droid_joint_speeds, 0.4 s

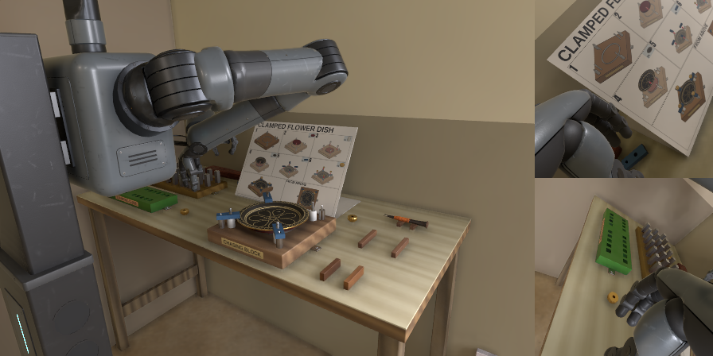R joints 89 45 -105 138 33 -44 68, 328 101 152, 0 0 -100, 37 93 0, 37, tips 17 20 123, 26 73 124, 6 73 125, -13 40 67. L joints 31 59 -26 101 66 -63 3, 633 276 171, -1 -1 -100, -87 50 0, 40, tips 17 -19 124, 26 -75 125, 6 -75 125, -13 -40 67. Torso joints 687. Base. Camera -287 -722 469, 73 62 -29, 64 -77 -4

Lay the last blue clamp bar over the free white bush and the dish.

[0.00, 0.00, 0.00, 0.00, 0.00, 0.00, 0.00, 0.62, 0.000, 0.000, 0.000, 0.000, 0.000, 0.000, 0.000, 0.000, 0.000, 0.000, 0.000, 0.000, 0.53, -0.49, -0.30, -0.98, -0.15, 0.14, -0.19, 0.59, 0.000, 0.000, 0.000, 0.000, 0.000, 0.000, 0.000, 0.000, 0.000, 0.000, 0.000, 0.000, 0.000, 0.000, 0.000, 0.000]
